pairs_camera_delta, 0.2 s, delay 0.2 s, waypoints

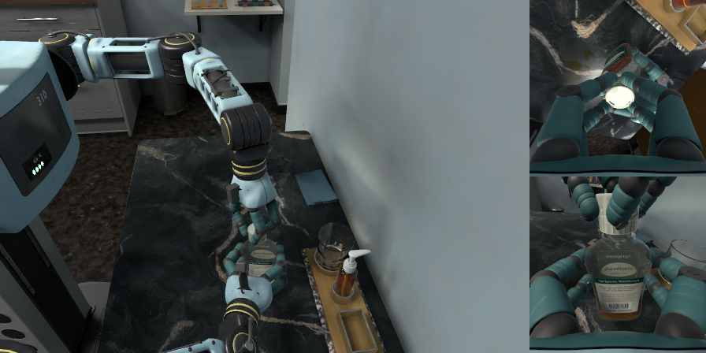R -10 164 728, 19 -49 85, 98 2 -20, 65, tips 19 -39 131, 19 42 131, -19 42 131, -19 -39 131. L -16 104 694, 7 84 54, 63 38 -67, 2, tips 20 11 129, 19 -8 130, -19 -12 129, -19 17 130. Base. Camera 717, 3 -76 -65

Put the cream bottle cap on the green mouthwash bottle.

R: position x=+0 y=+0 z=+0 rotation rx=+0.1 ry=+0.0 rz=-0.1 grip=-15 thumb thumb_x=+0 thumb_y=+24 thumb_z=-4 index index_x=+0 index_y=-39 index_z=-10 middle middle_x=+0 middle_y=-39 middle_z=-10 ring ring_x=+0 ring_y=+36 ring_z=-10 | L: position x=+0 y=-1 z=-1 rotation rx=+1.3 ry=-0.2 rz=-1.9 grip=+33 thumb thumb_x=-1 thumb_y=+14 thumb_z=+3 index index_x=+0 index_y=-18 index_z=+1 middle middle_x=+0 middle_y=-13 middle_z=+2 ring ring_x=+0 ring_y=+9 ring_z=+1 | base forward=+0 left=+0 turn_left=+0.0
